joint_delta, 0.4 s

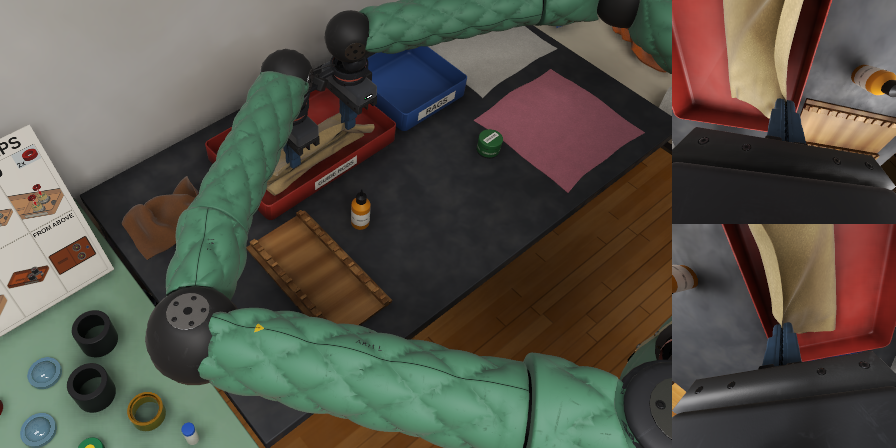R joints 89 19 -93 83 90 -86 -26, 856 56 99, 0 0 -100, 100 1 0, 2. L joints 89 42 -92 95 88 -87 -37, 842 202 100, 0 0 -100, -100 0 0, 2. Torso joints 664. Base. Camera 106 683 1091, 46 -37 -81, -62 -78 0

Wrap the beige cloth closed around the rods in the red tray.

R500500500500500500500499 L500500500500500500500498 B500500500
